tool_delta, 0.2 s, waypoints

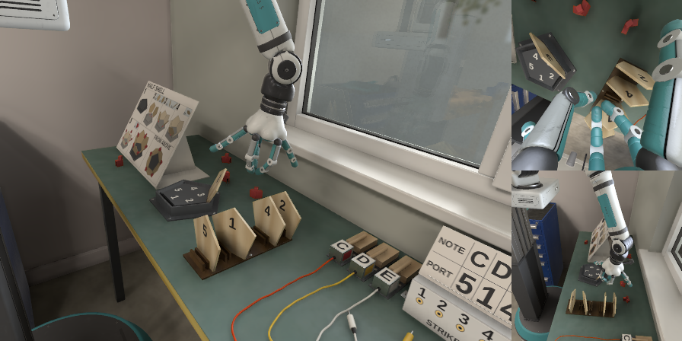R 19 309 737, -20 98 3, 12 5 -99, 14, tips 0 -14 146, 113 -36 129, 9 12 147, -9 12 147, -110 -35 132. Base. Camera 486, 3 40 92, 100 -7 0

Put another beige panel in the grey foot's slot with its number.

R513525500499507536499t500500500i499500501m500500500r501500500l496499496 B500500500
